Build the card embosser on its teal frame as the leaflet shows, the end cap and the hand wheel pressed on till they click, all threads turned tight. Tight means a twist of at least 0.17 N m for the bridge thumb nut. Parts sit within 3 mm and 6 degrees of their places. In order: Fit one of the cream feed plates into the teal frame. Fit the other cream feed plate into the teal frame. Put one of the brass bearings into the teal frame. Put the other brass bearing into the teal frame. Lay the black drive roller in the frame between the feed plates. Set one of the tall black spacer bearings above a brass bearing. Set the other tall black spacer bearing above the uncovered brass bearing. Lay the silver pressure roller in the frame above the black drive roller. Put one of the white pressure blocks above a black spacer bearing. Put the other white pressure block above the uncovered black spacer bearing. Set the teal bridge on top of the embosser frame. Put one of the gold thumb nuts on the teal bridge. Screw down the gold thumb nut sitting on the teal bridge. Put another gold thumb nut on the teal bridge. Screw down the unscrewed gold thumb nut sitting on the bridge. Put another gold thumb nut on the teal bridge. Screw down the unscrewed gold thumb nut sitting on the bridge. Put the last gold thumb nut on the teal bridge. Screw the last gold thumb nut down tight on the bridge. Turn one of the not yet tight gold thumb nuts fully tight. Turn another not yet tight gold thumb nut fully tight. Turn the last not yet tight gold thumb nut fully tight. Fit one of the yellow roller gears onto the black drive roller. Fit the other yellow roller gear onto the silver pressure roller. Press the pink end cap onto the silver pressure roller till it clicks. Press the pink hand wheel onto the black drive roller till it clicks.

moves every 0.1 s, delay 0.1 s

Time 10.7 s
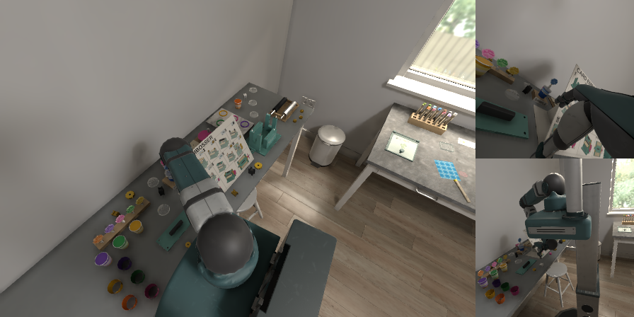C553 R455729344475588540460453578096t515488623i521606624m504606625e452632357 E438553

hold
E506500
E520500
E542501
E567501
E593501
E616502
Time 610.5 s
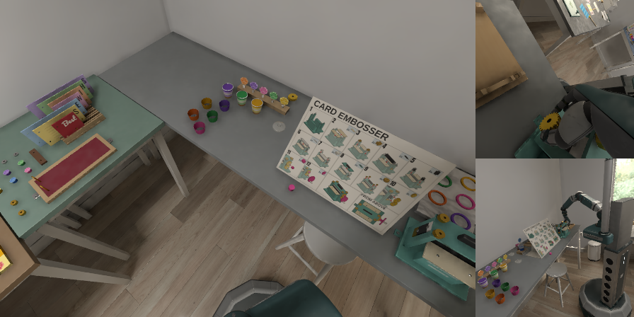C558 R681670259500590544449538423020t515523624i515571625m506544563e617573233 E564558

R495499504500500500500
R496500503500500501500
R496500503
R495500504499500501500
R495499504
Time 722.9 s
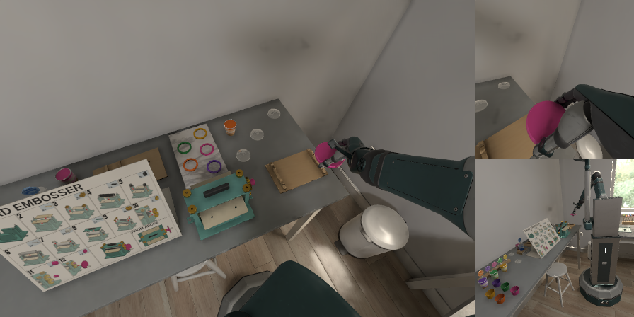C558 R571641342468590528569503572080t515501626i521598626m504594626e556530245 E548558

B439500499
B440500499
B445500499
B453500499
B464500499
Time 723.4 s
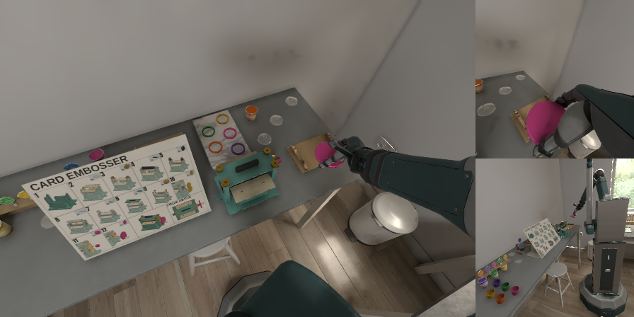C558 R571640343468590528569502572080t515501626i521598626m504594626e559530247 E548558

Rt504542497 B479500500
hold
hold
hold
hold
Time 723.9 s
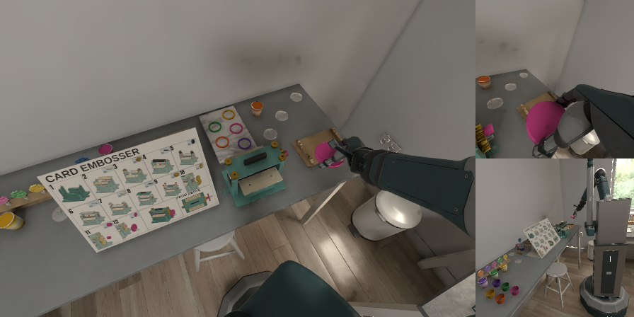C558 R571641342468590528569503572080t515500626i521598626m504594626e556530245 E548558

hold
hold
hold
hold
hold
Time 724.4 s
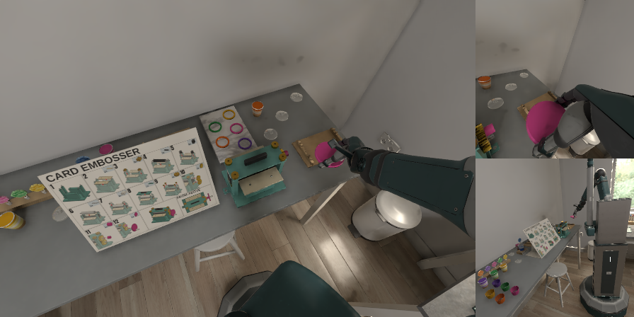C558 R571641343468590528569502572080t515500626i521598626m504594626e556530245 E548558

hold
hold
R499510500t502542497m500490501
R499521500
R498534501499499500500
R497542502
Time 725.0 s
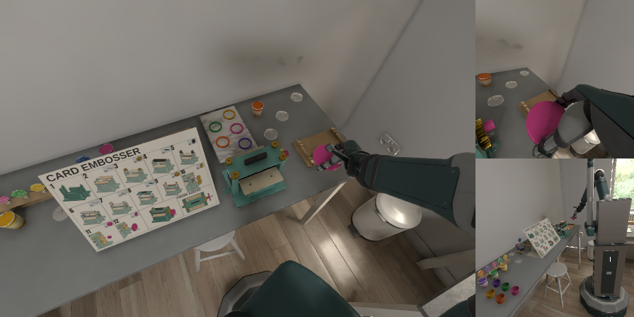C558 R571647343467590528569503573080t515500626i521598626m504593627e557532249 E548558

R497546502499499500500
R497547501499499500500
R497546501499499500500
R497543500499499500500
R498537500
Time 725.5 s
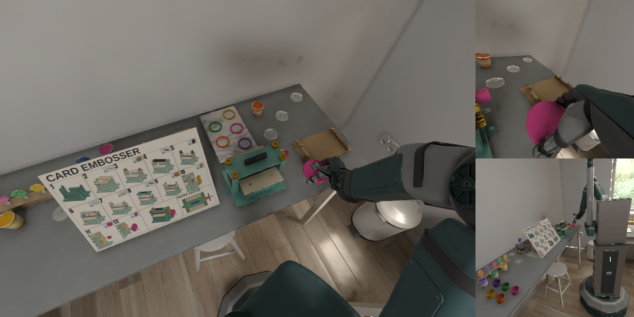C558 R569671343467591525567504574080t515500626i521598626m504593627e561542269 E548558

R500529500
R501519500
R501511499
R500505499
hold
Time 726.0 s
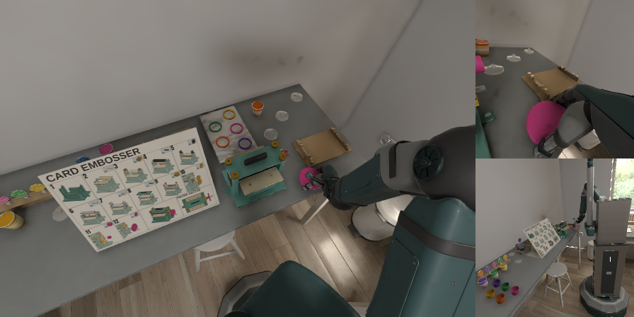C558 R569683343467591524567504574080t515500626i521598626m504593627e563551280 E548558

hold
Rt501531499i499476502m501493499
Rt500511501i500492502m500498500
Rt500499500i500501500m500501500
Rt500497500i500503499m500503500
Rt500496499i499502499m500505500
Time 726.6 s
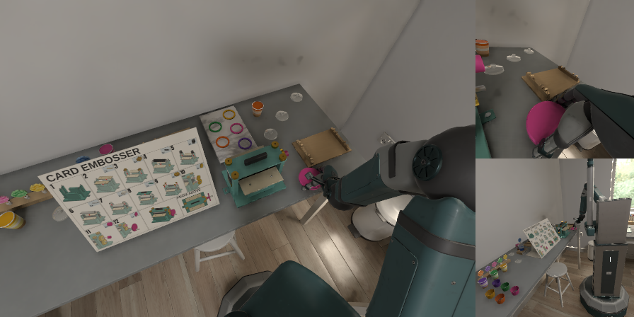C558 R568683343467591524567504574083t515499626i521600626m504594627e563551280 E548558

Rt500494498i500504499m500512499
Rt500493498i500504499
hold
Rt500496499
Rm501501499
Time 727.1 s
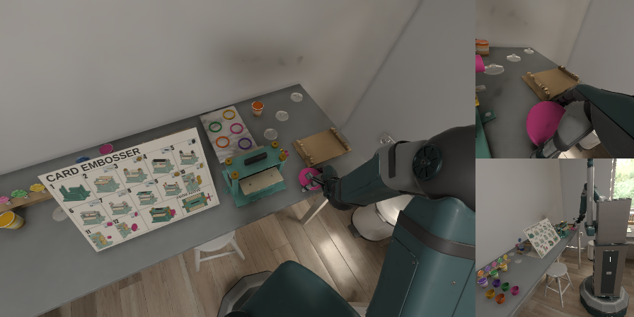C558 R568683343467591524567505574096t515489623i521606624m504606626e563551280 E548558

hold
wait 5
R500493500
R500484500
R500474499
R500470499
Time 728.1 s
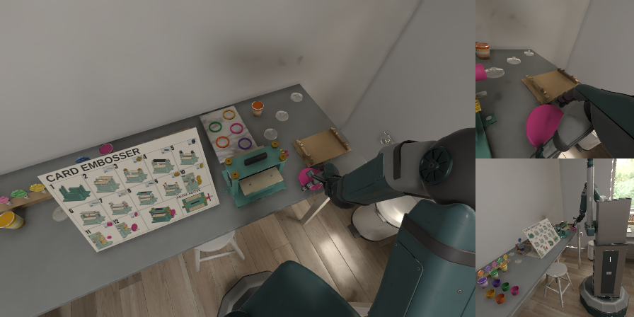C558 R568679343467591524567505574096t515488623i521605624m504607625e563549278 E548558

R500473500
R500480500
R500489500
hold
hold
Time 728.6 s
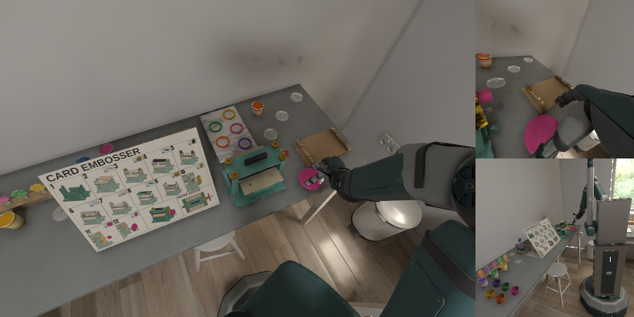C558 R569668343467591524567504574096t515488623i521605624m504607625e561541268 E548558

hold
hold
R500501500503503502500
R500502499508506504500
R500505498513510507500
R501506497516512509500
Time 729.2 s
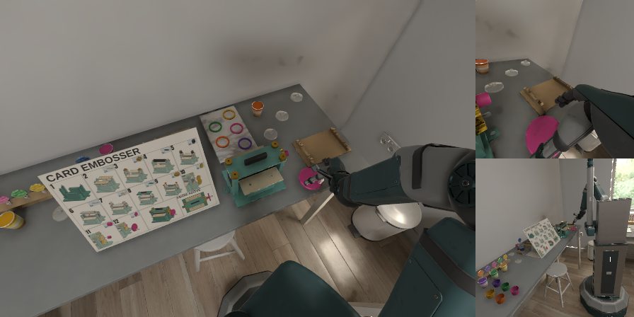C558 R568669343465588533571502570096t515488623i521605624m505607625e561542269 E548558

R501507497519513511500
R501508497520513513500
R500509497520512514500
R500509497520510514500
R500508498521509514500
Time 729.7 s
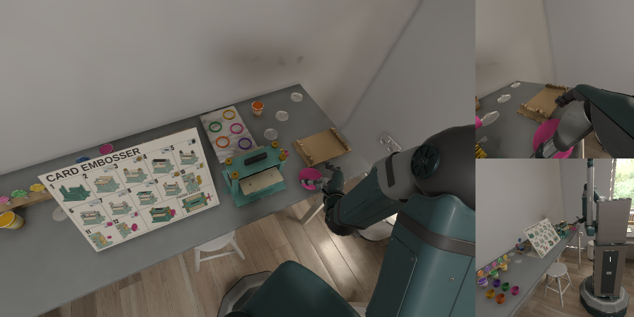C558 R568672343459558571586499551096t515488623i521605624m505607625e565556285 E548558

R500508498521508515500
R500509498519506514500
R500508499517504513500
R500505499512503509500
R501503499507502505500
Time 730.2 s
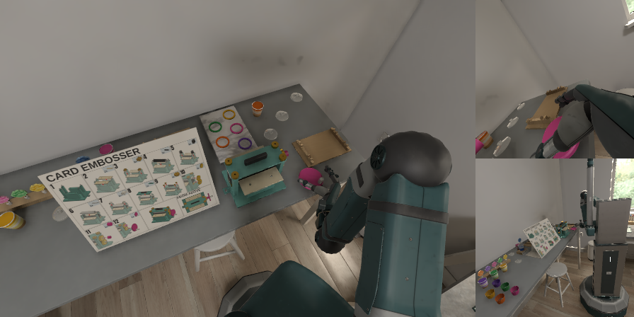C558 R568674343458525587590505542096t515488623i521605624m505607625e567574296 E548558

R501501500503501503500
R500500500501500501500
hold
hold
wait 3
R500507500
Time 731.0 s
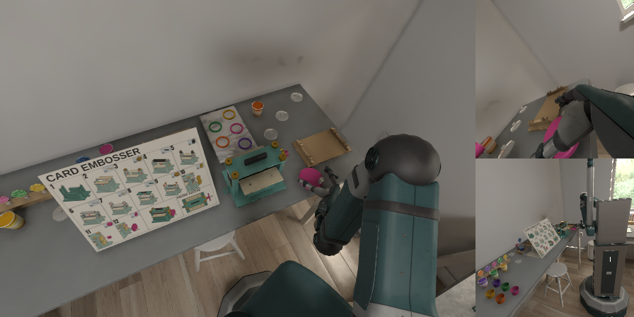C558 R568674343458520588591506542096t515488623i521605624m505607625e567578298 E548558

R500513500
R500516500
R500516499
R501515499
R501513499
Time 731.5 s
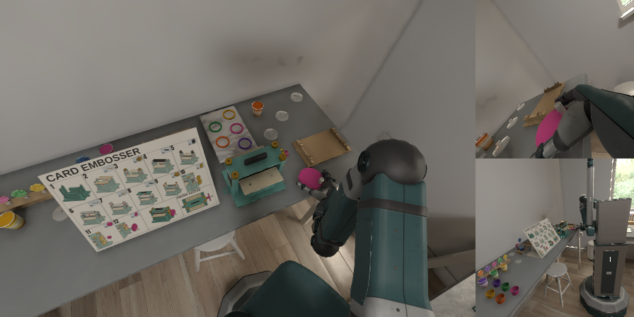C558 R568682343458520589591506542096t515488623i521605624m505607625e568586301 E548558

R500508500
R500503500
hold
hold
Rt500509501i500495501m500494500
Ri500488501m500488500
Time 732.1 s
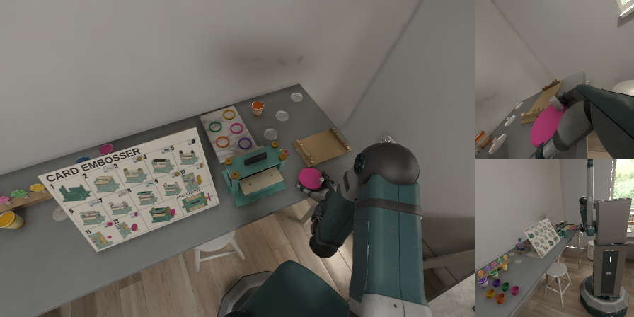C558 R568684343458520589591506542096t515488623i521605624m505607625e568589302 E548558

Rt500508501i500491501m500488500
Rt500506500i501500500m500495500
Rt500503500i500499500
Rt501518501i500486501m500496500
Rt502535499i499473501m500489500
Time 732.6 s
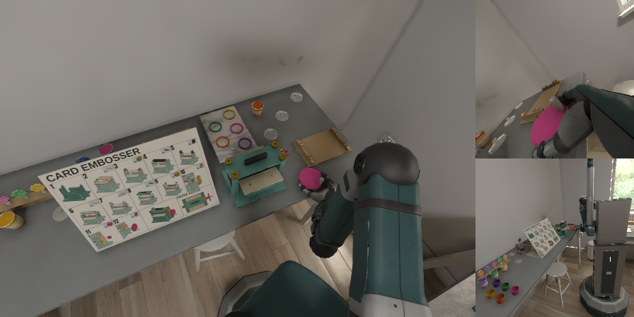C558 R568684343458520588591506542084t515498624i521599625m505595625e568589302 E548558

Rt503545496i499468500m500486499
Rt502538498i499473501m500492500
Rt503531498i499474500m500497500
Rt503522499i499479501m500503500
Rt503516500i499482501m500505500
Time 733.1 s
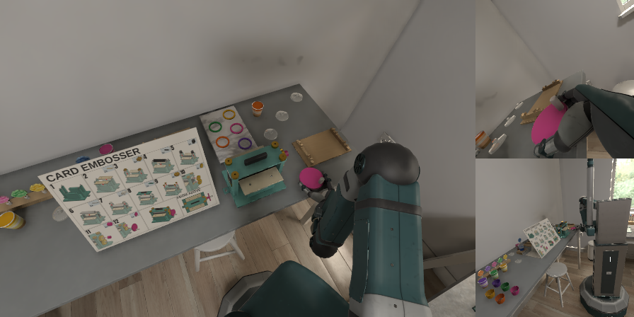C558 R568684343458520589591506542074t514502625i522599625m505582625e568589302 E548558

Rt502511500i499485501m500506500
Rt502508500i499488501m500505500
Rt502507500i499490501m500504500
Rt502506500i499492501
Rt501506501m500502500
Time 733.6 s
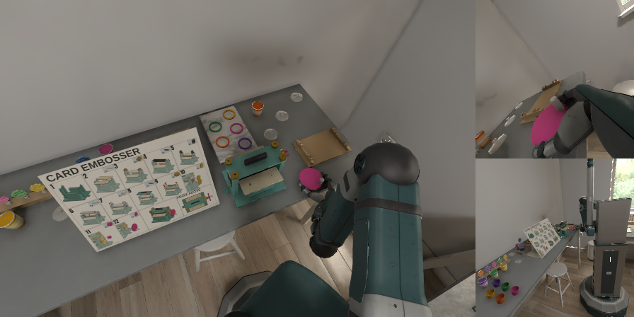C558 R568684343458520588591506542080t515498624i521597624m505590625e568589302 E548558

R500498500t501505501i500494501m500502500
R500493500t500505501
R500488500t500507501i500493501
R500484500t500511501i500490501m500499500
R500482500t501516501i500487501m500497500
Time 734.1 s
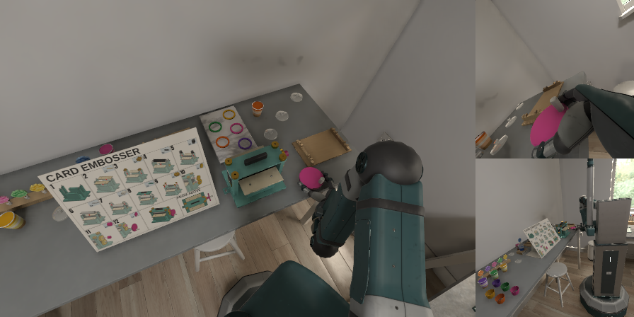C558 R568681343458520588591506542082t515497624i521597625m505592625e568584300 E548558

R500482500t502518501i499486502m500496500
R500486500501500500500t502516501i499487501
R500492500t502513501i499489501m499500500
R500497500t501510501i500490501m500502500
Rt501508501i500491502
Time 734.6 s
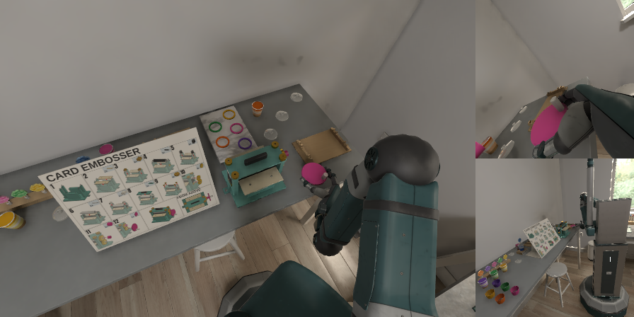C558 R568674343458520589591505542079t515499624i521597624m504589625e567578298 E548558

Rt501506500i500492501m500502500
hold
Rt501511501i500489501m500499500
Rt501512501m500499500
Rt501509501i500491501m500500501
R501498501t501507501i499493501m500502500
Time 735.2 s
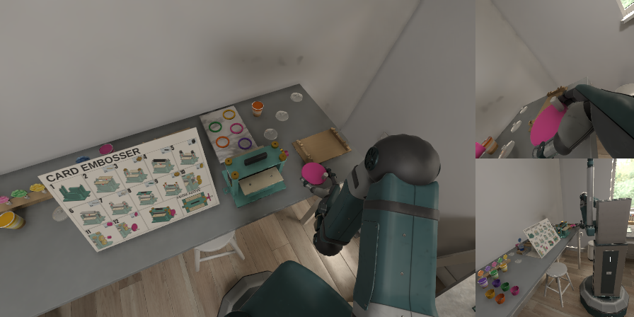C558 R568674343458520589591505542080t515498624i521597625m504590625e567578298 E548558

R501486504t501506501
R501472509499500501500t501506501i500494501
R501459513496500503500t501509501i500491501m500499500
R500453516492500507500t501514501i500488501m500498500
R497459514487501511500t501516501i500487501m500497500
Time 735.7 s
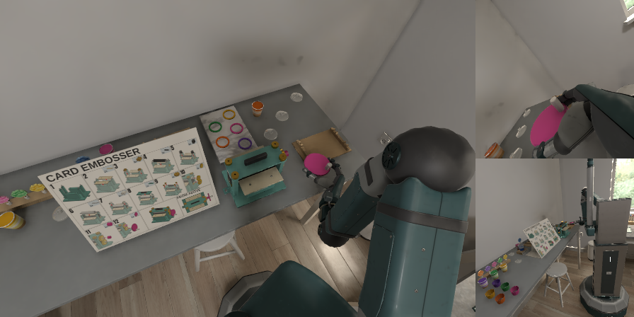C558 R569662347457522588590510541081t515497624i521597625m504591625e566565291 E548558

R495470510482502515500t501515501i500488501
R495481506479504516500t502512501i500490501m500499500
R494488504478505516500t502509501i499491501m500501500
R493493503478506515500t502507501i499492501m500502500
R493495503478506515500t501506501i499493501
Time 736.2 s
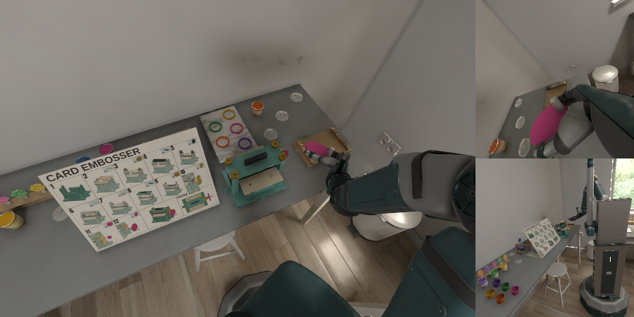C558 R566650352454538581584547526080t515498624i521597625m504590625e559540266 E548558

R493496502477507514500i500494501m500502500
R493495502477508512500t500508501i500492501m500501500
R493495503477509511500t500512501i500489501m500499500
R493495503477509510500t501516501i500487502m500497500
R493495502476510509500i500486502
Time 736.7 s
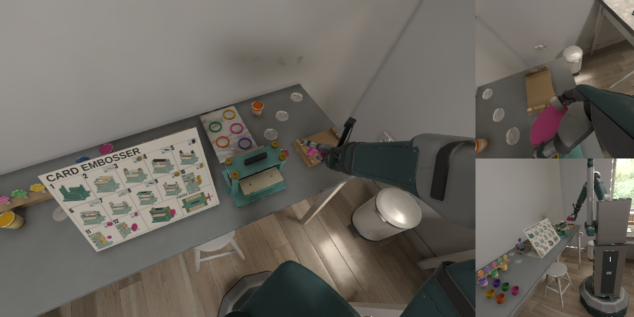C558 R562648353454557568572569490081t515498624i521597625m504591625e556535258 E548558

R492495502476511508500t501514501i500488501
R492495503476511506500t501512501i499488501m500501500
R492496504476511505500t501511501i499489501
R492495504475511503500t501509501i499490501
R491495503475511502500t501508501m500501500
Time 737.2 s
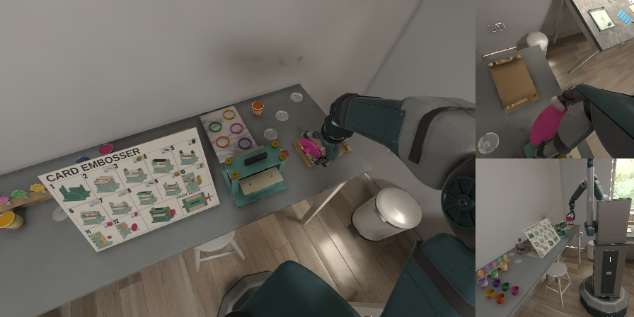C558 R558645354459579545555561443080t515498624i521597625m504590625e555541268 E548558

R491495503475511500500t501509501
R492496503476511499500t501511501i500489501
R492496504476511497500t501514501i500488501m500499500
R493496504476510496500
R493496504476509495500
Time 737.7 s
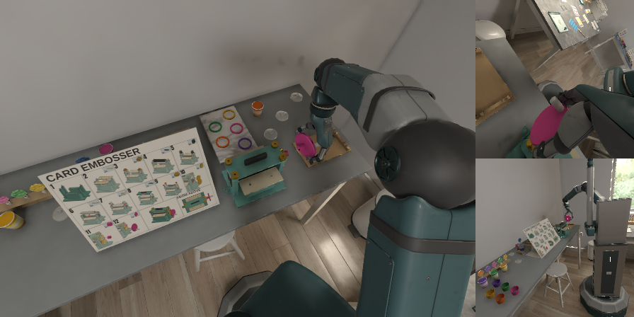C558 R553643355468594514541527413080t515498624i521596625m504590625e553557286 E548558

R494497503479508495500t501513501
R496498502485506495500t501512501i499490501
R498499501491503497500t501511501m500501500
R500500500495501499500t501510501
Ri499491501
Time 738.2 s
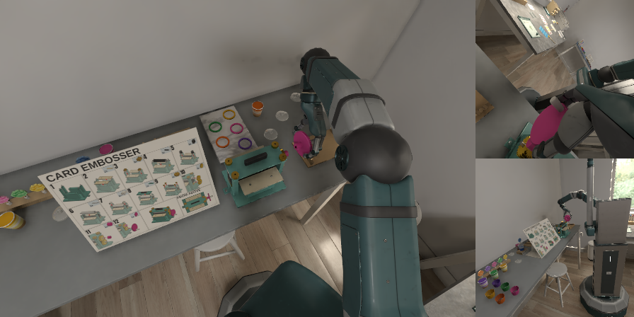C558 R551642355474596493533502406080t515498624i521597625m504590625e551571296 E548558

hold
R500499499t501511501i500490501
Ri500489502
Rt501512501
hold
Rt501515501i499486501m500498500
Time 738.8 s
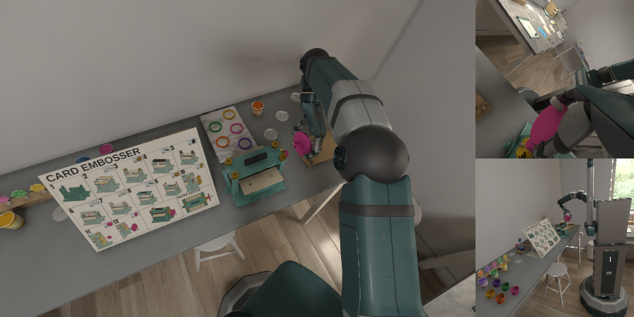C558 R551642355474596492533501406080t515498624i521597625m504590625e551572297 E548558

Rt501518501i499484501m500497500
Rt501519501
R501501501t501517501i499486501m500499500
R501511503501500500500t501515501i500487501m500501500
R502523507503501500500t501513501i500488501
R504536510504501500500t501511501i500489501m500502500
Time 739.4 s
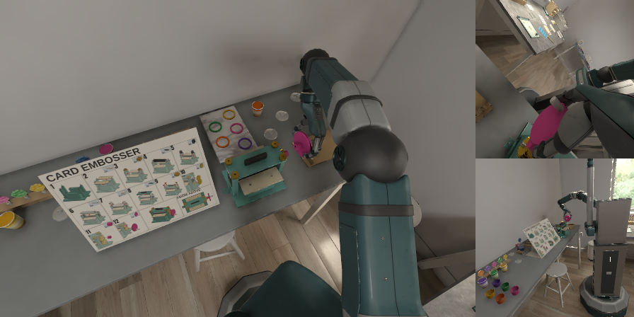C558 R552644356474596493533502406079t515498624i521597625m504588625e551573298 E548558

R504543512505501500500
R503547513505500500500i499490501
R500544511504500500500i499489501
R493530505500500499500t501513501i499488501
R487515499498500498500i499487501
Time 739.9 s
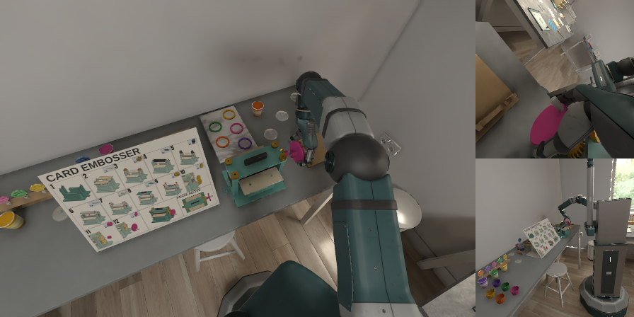C558 R553666362474597500532509406080t515498624i521597625m504590625e552585302 E548558

R489505497498500498500i499488501
hold
hold
hold
hold
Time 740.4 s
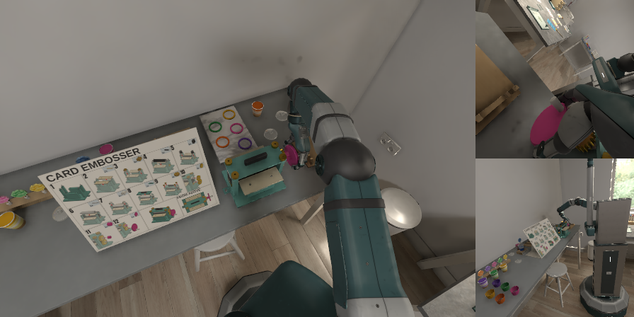C558 R549670361476597498532506406080t516498624i521597625m504590625e550589304 E548558

hold
Rt500512501
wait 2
R499499499
R497499498499500500500
R495500498498499500500
R495500498498499500500
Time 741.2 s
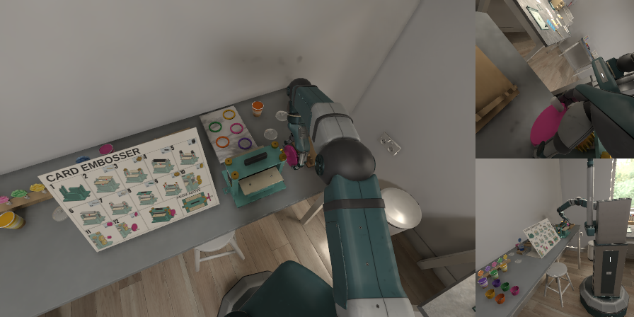C558 R548670361477597497533505406080t515498624i521597625m504590625e549589304 E548558

R495500498498500499500
R495499498498500499500
R495499498498500499500
R496500498
R497500499
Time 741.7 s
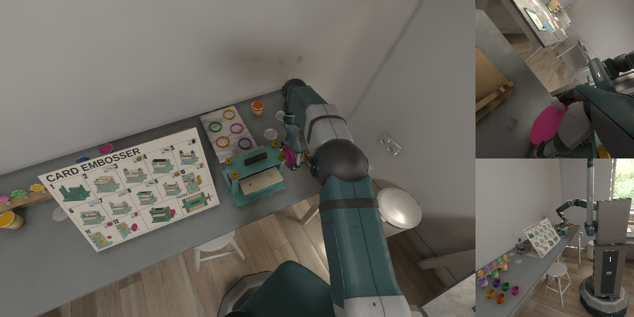C558 R546670360478597493533501406080t515498624i521597625m504590625e547591304 E548558

hold
hold
hold
R500500499499500500500
R498500499
R498500499499500499500
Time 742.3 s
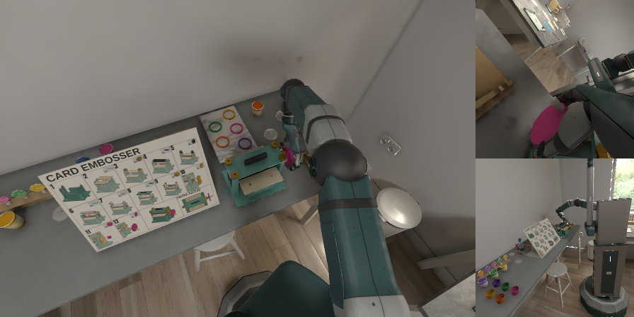C558 R545670359478597492533500406080t515498624i521597625m504590625e547591304 E548558

R498499499
hold
hold
hold
R502500500
R504500501501500501500
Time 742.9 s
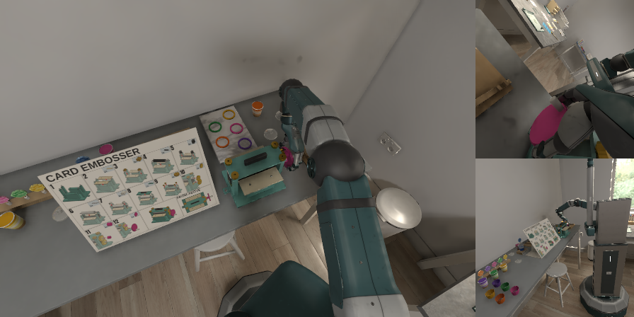C558 R544670359479597492533499406080t516498624i521597625m504590625e547592304 E548558

R504500501
R504500501
R502500501501500500500
hold
hold
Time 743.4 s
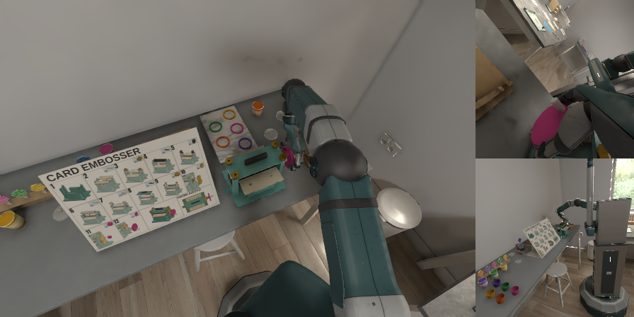C558 R546670360478597493533501406080t513498624i520597625m504590625e548591304 E548558

hold
Rt501506501i501494501
R501500500t501500500i500499500
Rt500498500i500502500m500502500
Rt500496500i500504500m500505500
Rt501491499i500505500m500514500
Rt502491499i501507499m500515500
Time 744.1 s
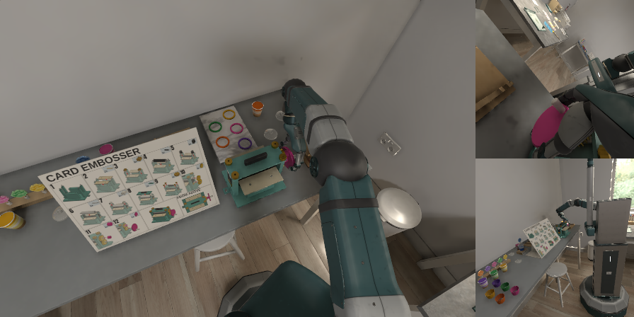C558 R546670360478597493533501406085t513495624i520600624m504592625e548591304 E548558

Rt502495499
Ri501502500m500504500
hold
hold
hold
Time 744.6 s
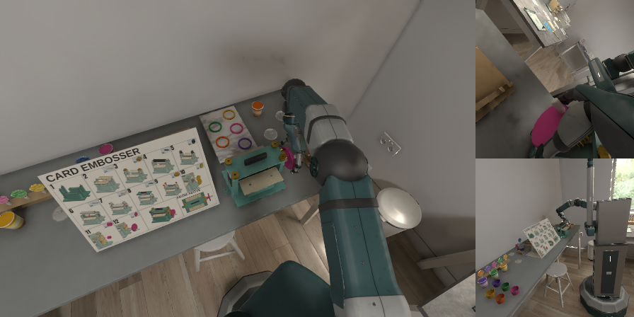C558 R546670360478597493533501406096t515487623i521607624m504606625e548591304 E548558

hold
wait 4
R503492500501500501500
R506484500502500501500
R508478501503500502500
R509477501504499502500
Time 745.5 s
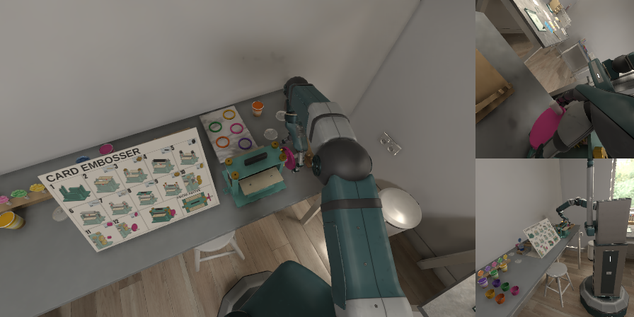C558 R547667360477597494533503406096t515487623i521606624m504606625e548588303 E548558

R509473503505499502500
R508467506506500501500
R504461512507502499500
R500457516508503498500
R497457518508503498500
